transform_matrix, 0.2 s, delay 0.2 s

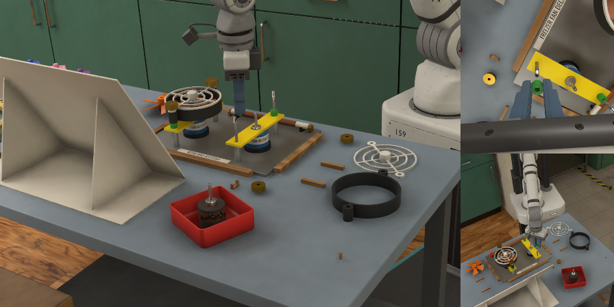R 582 -128 130, 1 0 -100, -68 -73 0, 14. Base. Camera 1481 894 699, -58 -68 -44, -74 67 -7
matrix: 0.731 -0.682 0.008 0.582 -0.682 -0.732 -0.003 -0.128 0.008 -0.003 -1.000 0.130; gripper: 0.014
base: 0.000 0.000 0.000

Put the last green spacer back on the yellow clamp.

matrix: 0.731 -0.682 0.008 0.589 -0.682 -0.732 -0.002 -0.134 0.008 -0.004 -1.000 0.124; gripper: 0.000
